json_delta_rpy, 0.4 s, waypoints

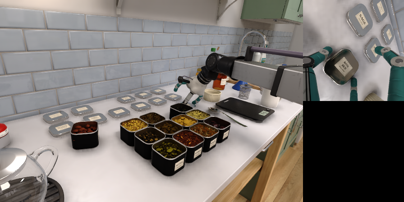R 466 -733 933, 42 -42 -81, -33 -89 30, 110, tips 0 -63 146, 55 31 147, -54 33 147. Camera 574 93 1242, 5 -93 -37, -100 -7 4

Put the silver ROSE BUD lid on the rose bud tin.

{"arm": {"position": {"x": 0.8, "y": 0.1, "z": -3.3}, "rotation": {"roll": 0.8, "pitch": 0.9, "yaw": 0.3}, "grip": 0.78, "thumb": {"thumb_x": 0.0, "thumb_y": -0.9, "thumb_z": 0.6}, "index": {"index_x": 0.3, "index_y": 0.1, "index_z": 0.0}, "middle": {"middle_x": -1.2, "middle_y": -1.2, "middle_z": 0.1}}}
